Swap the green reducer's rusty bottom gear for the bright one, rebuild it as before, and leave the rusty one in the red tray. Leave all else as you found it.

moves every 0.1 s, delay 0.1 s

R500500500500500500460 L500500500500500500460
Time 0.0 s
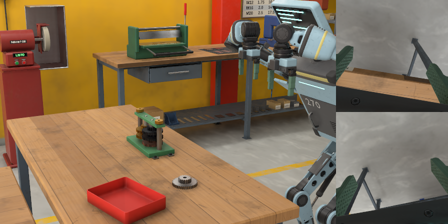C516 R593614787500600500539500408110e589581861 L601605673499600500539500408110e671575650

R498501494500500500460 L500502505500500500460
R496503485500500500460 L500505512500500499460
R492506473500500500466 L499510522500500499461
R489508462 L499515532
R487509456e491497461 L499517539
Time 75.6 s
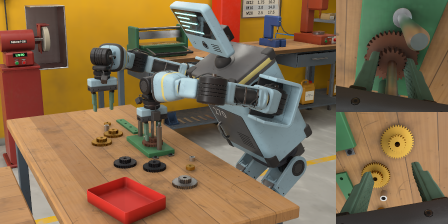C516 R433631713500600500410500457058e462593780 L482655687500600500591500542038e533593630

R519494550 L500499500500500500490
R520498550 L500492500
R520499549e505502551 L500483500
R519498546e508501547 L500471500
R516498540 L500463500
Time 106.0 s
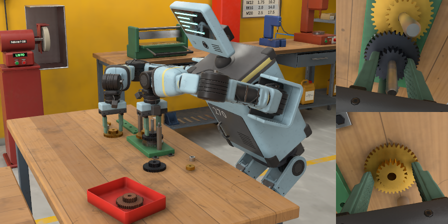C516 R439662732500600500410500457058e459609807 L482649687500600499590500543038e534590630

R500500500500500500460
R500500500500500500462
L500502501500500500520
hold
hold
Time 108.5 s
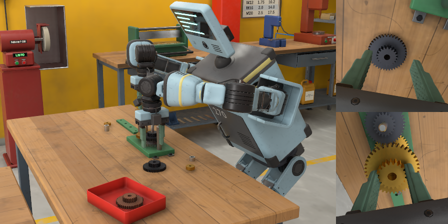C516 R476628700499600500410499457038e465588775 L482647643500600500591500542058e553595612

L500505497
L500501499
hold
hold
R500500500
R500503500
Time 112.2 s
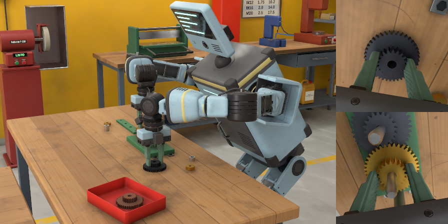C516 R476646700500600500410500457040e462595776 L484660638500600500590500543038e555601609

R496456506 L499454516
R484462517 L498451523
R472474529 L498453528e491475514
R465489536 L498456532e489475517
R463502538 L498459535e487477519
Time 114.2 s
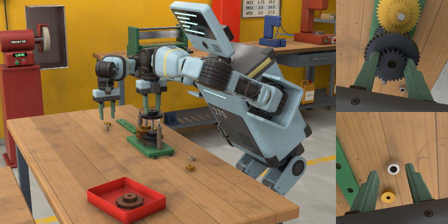C516 R432651745500600500410500457040e462604816 L482628687500600500590500543038e536581633

R497512506 L500503500
R497518506 L500506500
R497521505 L501507500
R498519502 L501507500
R500515501 L500507500
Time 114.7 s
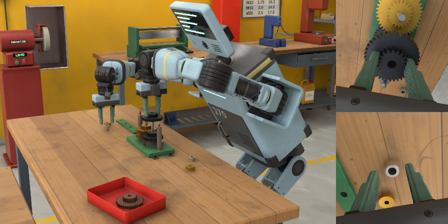C516 R430658747500600500410500457040e462608818 L482630687500600500590500543038e536582633

R501509500 L500512500
R500506500500500500460 L501518500
R500503500 L501520500
L500519500e498506499
L500513500
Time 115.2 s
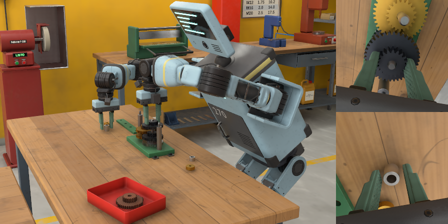C516 R430663748500600500410500456026e462610818 L482639687500600500590500543038e535586631

L500507501
hold
R500498500 L501501500500500500520
R501490499
R502479498
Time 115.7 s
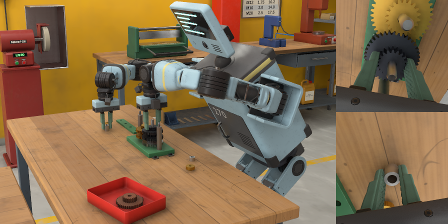C516 R430663748500600500410500456021e462610818 L482643687500600500590500543040e535587631

R509468491e499484494
R516462484e499481488 L500499500500500500482
R523463476e498481482 L500490500
R528467471e498483479 L501479499
R530468470e499480476 L504466497
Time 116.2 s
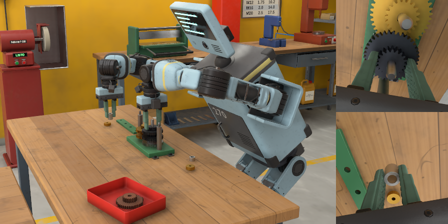C516 R437647741499600500410499457021e461602813 L482642687500600500590500543040e535587631

R531469470 L509460492
R531469469 L521467483
R531472468 L534482474
R533477465 L540496468
R535483464 L540506468e538504468
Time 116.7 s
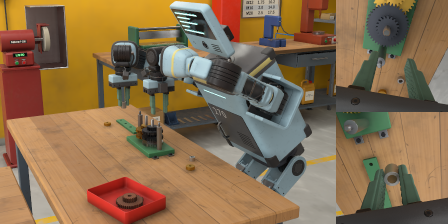C516 R453630724499600500410499457021e461592798 L491626680500600500590500543040e544580625

R536492464 L536519471
R535499465 L532530476
R530504469 L528538479
R523506475e506496476 L523540482
R514508485 L519535485
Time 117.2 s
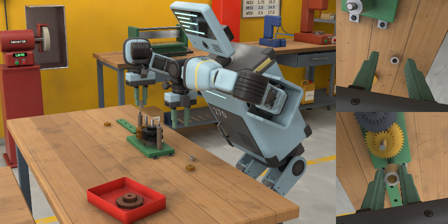C516 R472626705499600500410499457021e464587779 L510638665500600500590500543040e563588609

R506509494 L515528489
R502506498 L510520493e511507494
R500502500 L506513495e507503497
L503505497
hold
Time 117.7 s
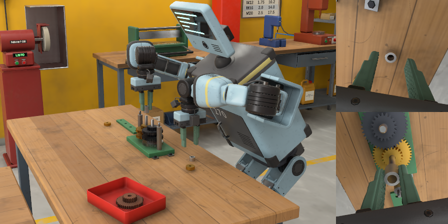C516 R476629700499600500410499457021e465587775 L517652659500600500590500543040e570595603

hold
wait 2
R500503500 L502506497
R500505500 L504513494
R500508499 L504518493
R500509499 L503520494
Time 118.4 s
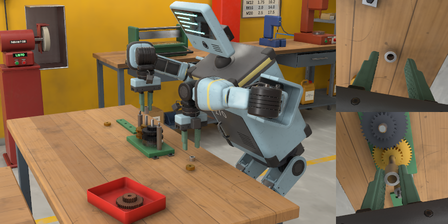C516 R476630700499600500410499457021e464588776 L518655657500600500590500543040e572597602

R500508500 L502519497
R500508501 L500515499
R500511501 L500510500
R500515500 L500506500500500500460
R500516499 L500503500
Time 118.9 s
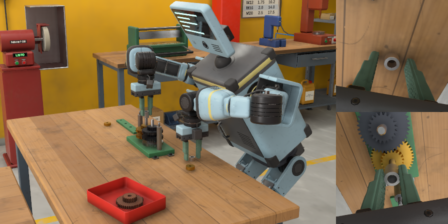C516 R476635700499600500410499457021e463591776 L518664656500600500590500543040e572601601

R500515500
R500511500
R500507500
hold
R500501500500500500519 L500499500
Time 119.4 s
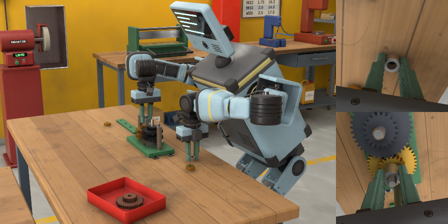C516 R476642700499600500410499456021e462594776 L518664656500600500590500543021e572602601

L500493500
L499485500
L497475502
R500498500500500500518 L494468505e496481505
R500490500 L490464509
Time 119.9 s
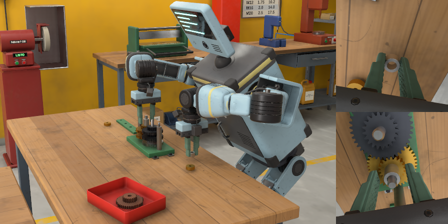C516 R476643700499600500410499456040e462594776 L518658656500600500590500543021e572599602

R500480501 L486463512
R498468506 L483464514
R495462514 L481465515
R489473529e499487527 L480466516e480479517
R484489541e496495541 L479469518
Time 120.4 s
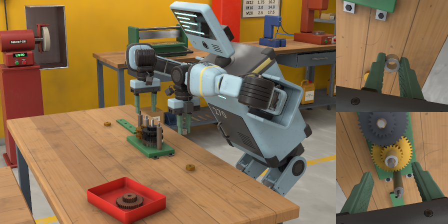C516 R475630703499600500410499456058e464589778 L510638662500600500590500543021e564589608

R482504546 L475475521
R483515545 L471483524
R484522543 L468492525
R484526541 L467499526
R484528540 L470502525
